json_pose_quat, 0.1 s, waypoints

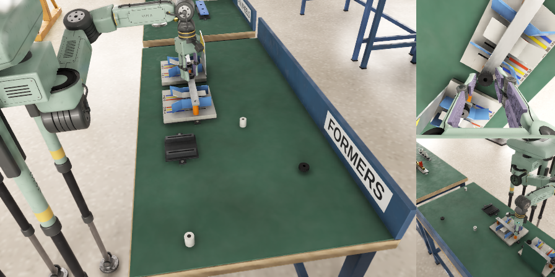R 633 305 97, 0 0 -100, -90 -44 0, 38. Base. Camera 478 -838 687, 14 77 -63, 98 -21 -4
{"arm": {"position": [0.633, 0.305, 0.097], "rotation": [0.001, 0.849, -0.529, 0.003], "gripper": 0.038}, "base": [0.000, 0.000, 0.000]}

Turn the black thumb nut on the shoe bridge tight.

{"arm": {"rotation": [0.000, 0.967, -0.255, 0.003]}, "base": [0.000, 0.001, 0.000]}
